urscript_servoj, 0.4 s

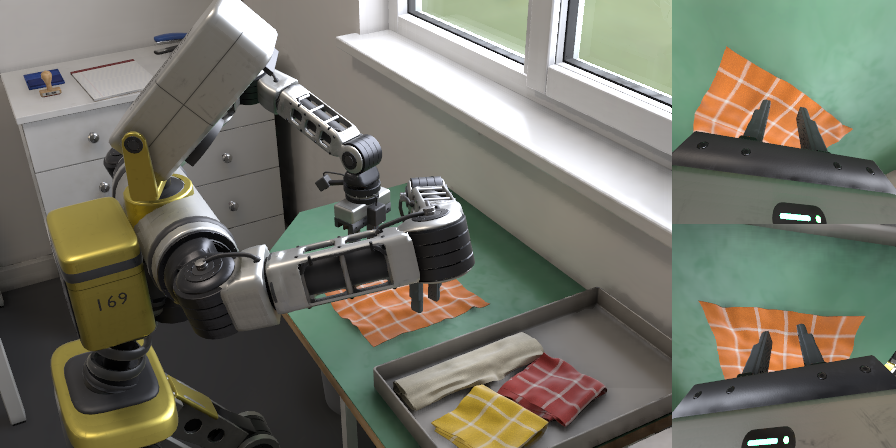R joints 103 27 -111 96 -79 74 136, 452 -95 44, 0 0 -100, -94 -33 0, 36. L joints 108 28 -117 102 103 -70 0, 430 99 46, 0 0 -100, 93 37 0, 38. Torso joints 300. Base. Camera -151 -1078 875, 35 79 -50, 90 -43 -5
servoj([1.8010, 0.4628, -1.9442, 1.6709, -1.3857, 1.2904, 2.3774]) # right
rq_move(172) # right
servoj([1.8888, 0.4804, -2.0351, 1.7772, 1.8017, -1.2162, -0.0079]) # left
rq_move(167) # left
set_torso([0.300])
set_base([0.000, 0.000, 0.0000])

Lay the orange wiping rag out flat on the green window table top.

servoj([1.8006, 0.4547, -1.9550, 1.6651, -1.3835, 1.2787, 2.5970]) # right
rq_move(165) # right
servoj([1.8481, 0.4762, -2.0090, 1.7218, 1.7809, -1.2351, -0.2917]) # left
